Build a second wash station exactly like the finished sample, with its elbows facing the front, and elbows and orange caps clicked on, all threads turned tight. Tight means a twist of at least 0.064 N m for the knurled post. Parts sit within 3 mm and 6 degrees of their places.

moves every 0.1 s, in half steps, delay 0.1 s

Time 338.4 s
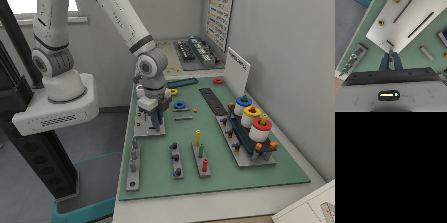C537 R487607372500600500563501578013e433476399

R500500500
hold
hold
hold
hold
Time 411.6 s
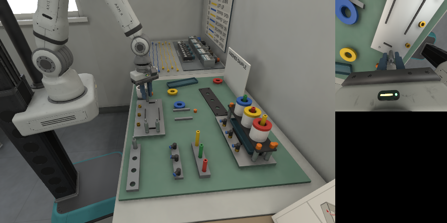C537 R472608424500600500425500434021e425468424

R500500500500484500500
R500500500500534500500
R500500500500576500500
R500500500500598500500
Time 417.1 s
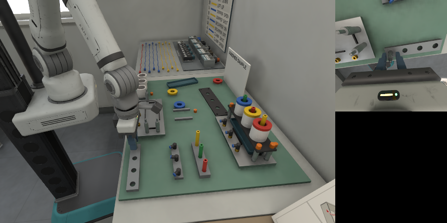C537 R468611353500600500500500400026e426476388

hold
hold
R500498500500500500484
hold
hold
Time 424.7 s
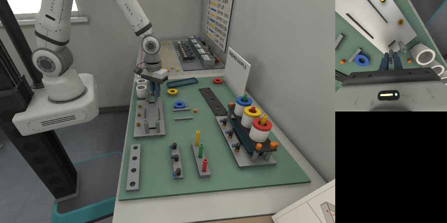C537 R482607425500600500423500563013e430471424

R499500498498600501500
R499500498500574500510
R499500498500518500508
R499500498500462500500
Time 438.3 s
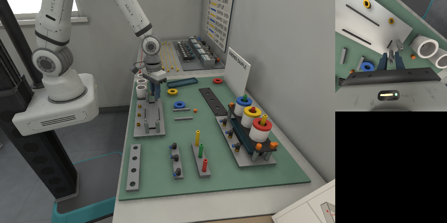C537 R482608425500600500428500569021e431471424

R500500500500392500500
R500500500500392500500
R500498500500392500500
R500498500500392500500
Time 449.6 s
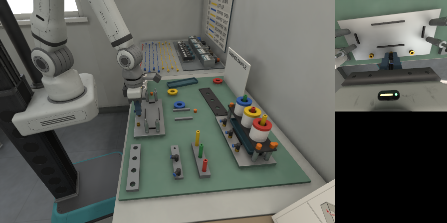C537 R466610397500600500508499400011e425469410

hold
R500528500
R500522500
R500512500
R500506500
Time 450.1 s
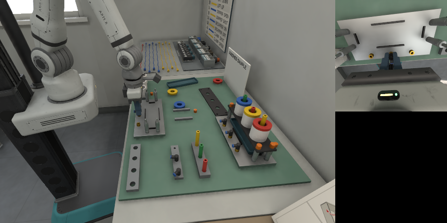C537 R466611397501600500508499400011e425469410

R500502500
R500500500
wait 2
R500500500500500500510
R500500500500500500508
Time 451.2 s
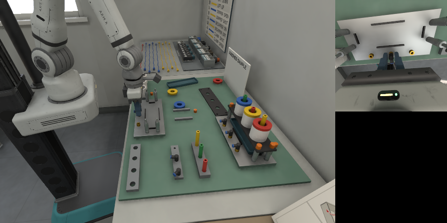C537 R466611397500600500508500400019e424469410

R500464500
R509442485500496500500
R522432457500488500500
R540440428500478500509
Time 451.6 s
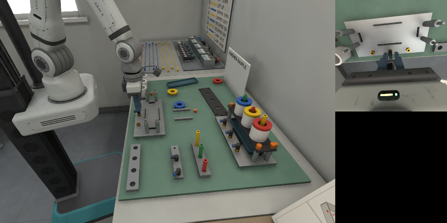C537 R467602395500600500510499400019e419466412

R550458408500472500500
R555478398501470502500
R559492393500470500500
R559500393500472500500
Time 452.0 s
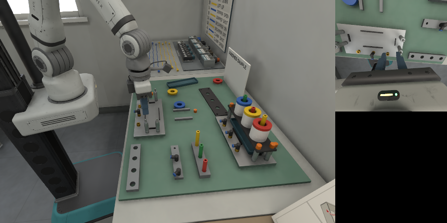C537 R477595376500600500528500404028e419467406

R557506394497472500500
R557512394497470500500
R559516393499470498500
R559516393500470500500
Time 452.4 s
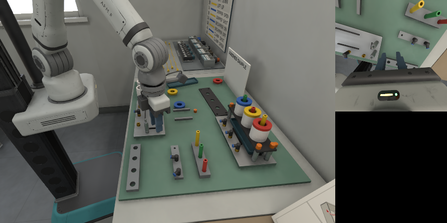C537 R489596355500600500548500412028e428475395

R559516393500470500500
R555520401499474498500
R546530413499478498500
R532542437499486498500
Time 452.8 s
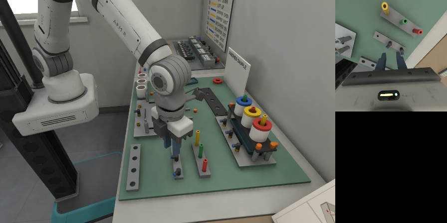C537 R500600334500600500564500423028e438487382

R520556467
R509560488499498498500
R502554499
R500536500
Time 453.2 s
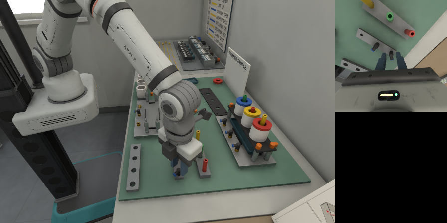C537 R504611327500600500568500426028e444496374

R498516501
R500502500
hold
hold
R500500500500500500472
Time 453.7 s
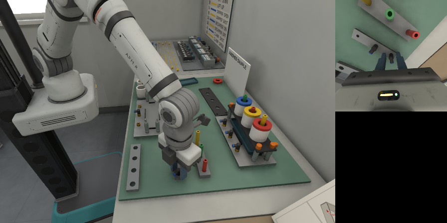C537 R503614327500600500568500426028e445499373

hold
hold
hold
hold
hold
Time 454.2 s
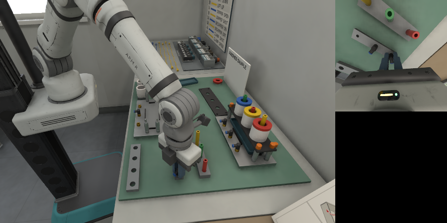C537 R503614327500600500568500426012e445499373

R500496500
R498476501
R495452509500502500500
R477438536500512500500
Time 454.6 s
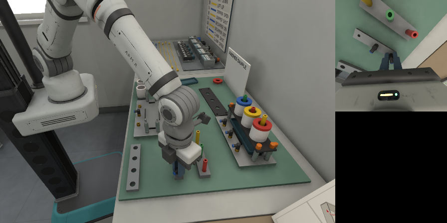C537 R503612328500600500567500426011e445498374

R457438565500522500500
R443448586498528501500
R436458593501528502500
R436466596501530502500
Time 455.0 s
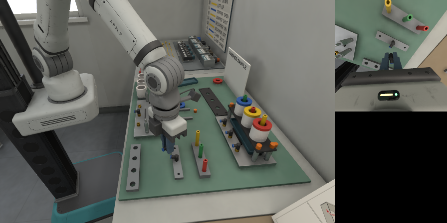C537 R495600341501600499555499417011e437485383

R436466596501530502500
R434464597501530502500
R436468596501528502500
R436482593500528500500
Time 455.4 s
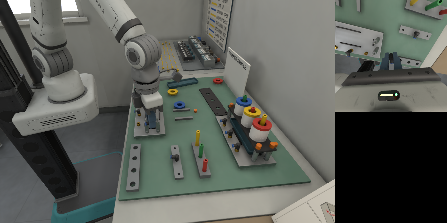C537 R481593360500600499537499407011e425472396

R439504591501530502500
R448542576503530500500
R462574558503528500500
R476574537500520500500
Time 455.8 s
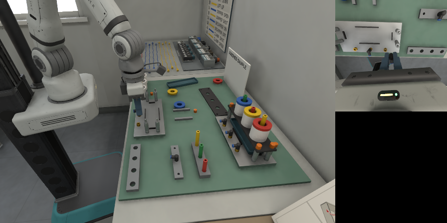C537 R470597377500600500517500402011e416466406

R486550524500514500500
R491522512
R495508504
hold
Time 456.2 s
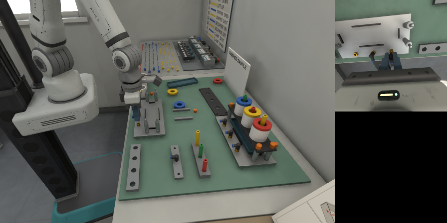C537 R467606382500600500509500400011e421469404

hold
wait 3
R500506500500502500500
R502512499
R502516499
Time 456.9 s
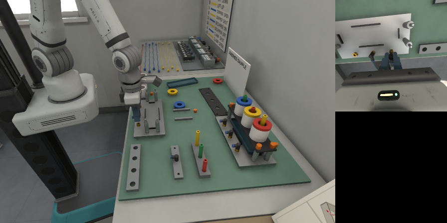C537 R467607382500600500508500400011e422469404

R500514500
R498512501
R500510500
hold
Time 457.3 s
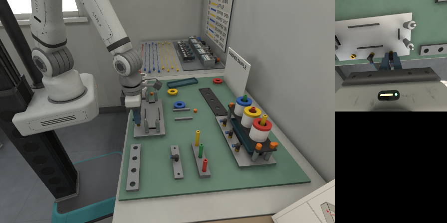C537 R467609382500600500508500400011e424470403

hold
hold
R500506500
R500512500
R500514500
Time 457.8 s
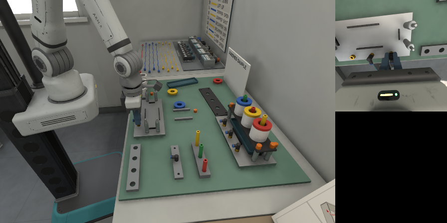C537 R467610382500600500508500400011e425471402

R500520500
R500526500
R500530500
hold
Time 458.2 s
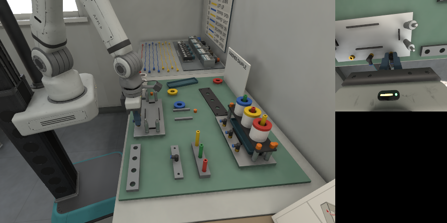C537 R467611382501600500508500400011e426471402

hold
R500520500
R500512500
R500506500
R500502500
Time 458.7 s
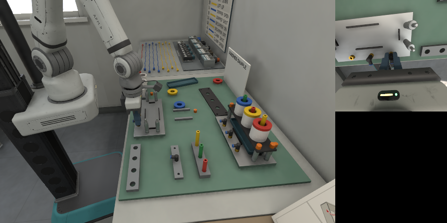C537 R467611382501600500508500400011e425471402

R500500500
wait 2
R500500500500500500510
R500500500500500500508
hold
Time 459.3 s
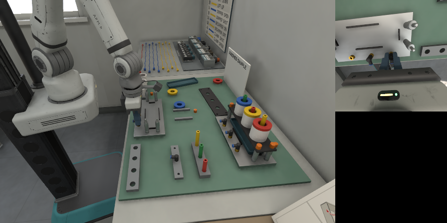C537 R467611382501600500508500400011e425471402

hold
hold
hold
R500490500
R500470500
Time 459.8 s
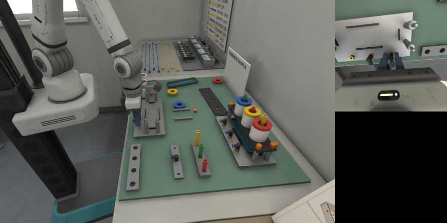C537 R467611382500600500508500400019e425471402

R507444492500502500500
R517422479500504500500
R536426459500508500509
R552450439500508500500
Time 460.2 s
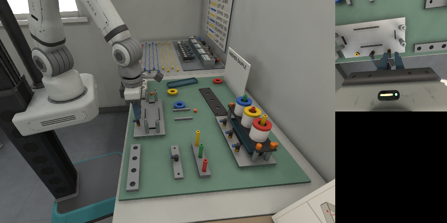C537 R469598379501600500506500400019e418467405

R563482425501510502500
R568504419501510502500
R571514419500510500500
R571518419499508498500
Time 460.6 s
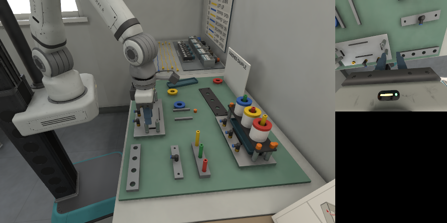C537 R482595364500600501499501400028e423471400

R568520419499508498500
R568522419499508498500
R563528425499508498500
R552536439498506501500
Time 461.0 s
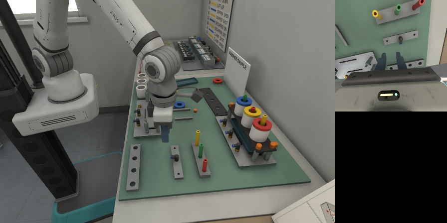C537 R496599347500600500493500400028e434480389

R535546460498504501500
R518554481
R507554492
R500546497
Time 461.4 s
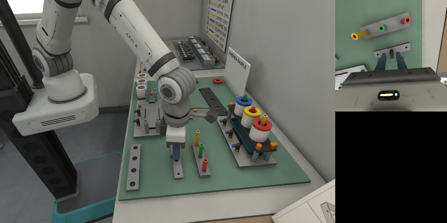C537 R502609340499600500491500400028e443490381

R500530500
hold
hold
hold
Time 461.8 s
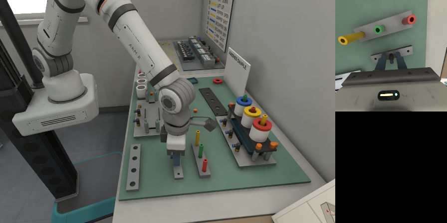C537 R503614340500600500491500400028e445494380

hold
R500500500500500500472
hold
hold
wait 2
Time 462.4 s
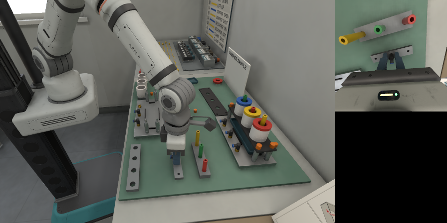C537 R503614340500600500491500400016e445494380

hold
R500496500
R498476501
R496452508
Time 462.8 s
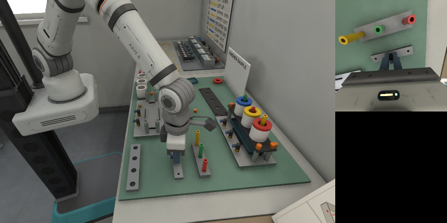C537 R503614340500600500491500400011e445494380

R482436535502498499500
R465432563500496500500
R454438584500494500500
R450448595500492500500
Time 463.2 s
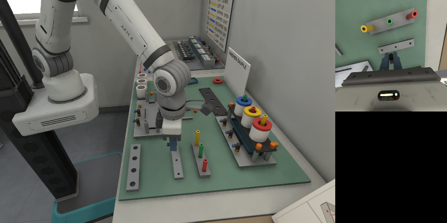C537 R499603346500600500492500400011e439485386

R448458599501492502500
R448462599501492502500
R448476602501494502500
R446494603500494500500
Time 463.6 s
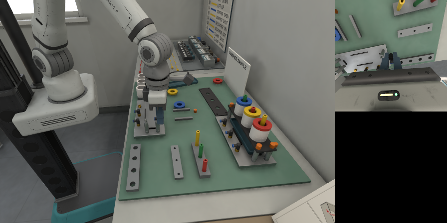C537 R489594366500600499498499400011e427473399

R446514603500492500500
R445526602503492500500
R445534602503492500500
R447536600501494502500
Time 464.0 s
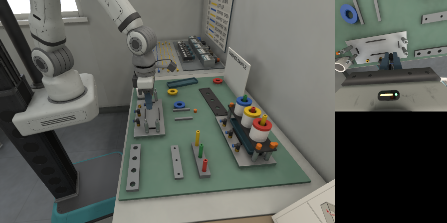C537 R478595387500600499503499400011e419467409

R450538598500494500500
R454540590500494500500
R463534570503494500500
R475524545
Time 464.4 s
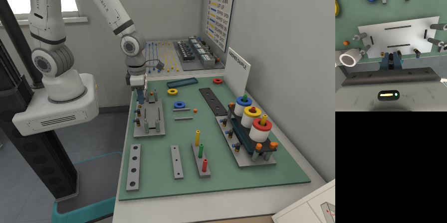C537 R468603406501600499507499400011e418466417

R489512521
R498504507500500500500
hold
hold
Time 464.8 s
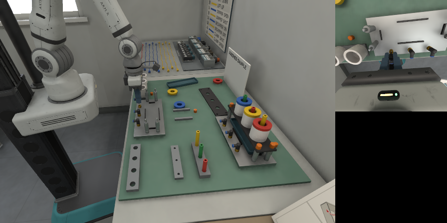C537 R464606413500600500508500400011e419466418

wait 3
R500506500
R500512500500498500500
R500514500
R500512500
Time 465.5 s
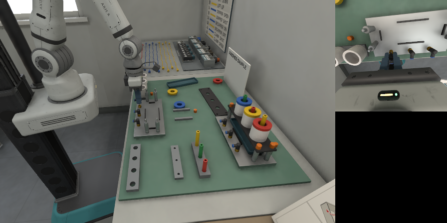C537 R465607413500600500509500400011e420466418

R500512500
R500510500
R500506500
hold
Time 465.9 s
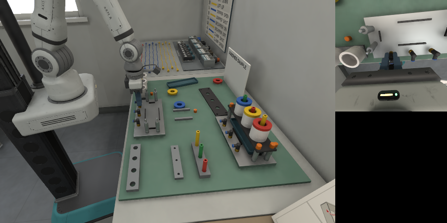C537 R465610413500600500509500400011e423468418

R500500500
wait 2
R500506500
R500512500
R500514500
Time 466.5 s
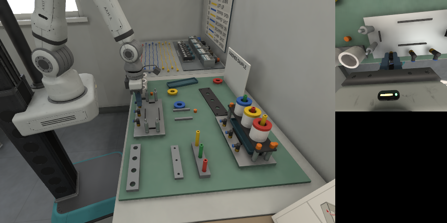C537 R465610413500600500509500400011e424468418

R500520500
R500526500
R500530500
R500532500
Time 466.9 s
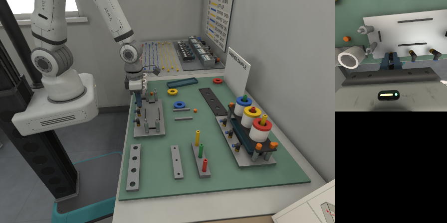C537 R465610413501600500509500400011e424468418

R500528500
R500520500
R500512500
R500506500
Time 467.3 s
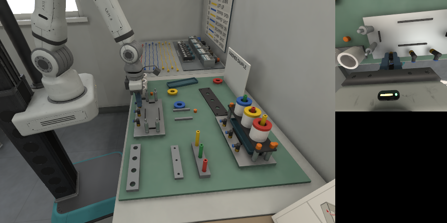C537 R465611413500600500509500400011e424468418

R500502500
R500500500
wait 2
R500500500500500500510
R500500500500500500508
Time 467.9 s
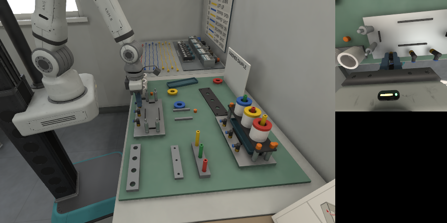C537 R465611413500600500509500400011e424468418

hold
hold
R500490500
R500470500
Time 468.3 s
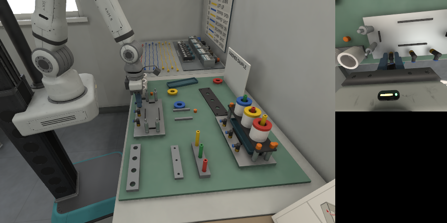C537 R465611413500600500509500400019e424468418

R506444508500498500500
R516420520500494500500
R532422541500492500540
R550446560500492500540
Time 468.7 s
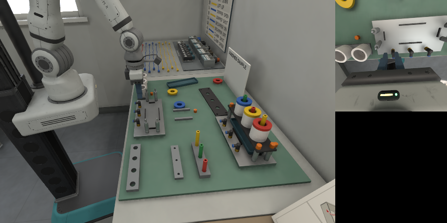C537 R467598415500600500512500401019e414464420

R562478576500490500540
R570498583500490500540
R568508584500490500540
R568512584502492499533
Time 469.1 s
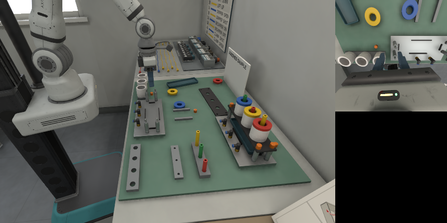C537 R479594430500600499518499402041e416465425

R571514584502490499500
R571514584502490499500
R570516583501490502500
R568516584502492499500
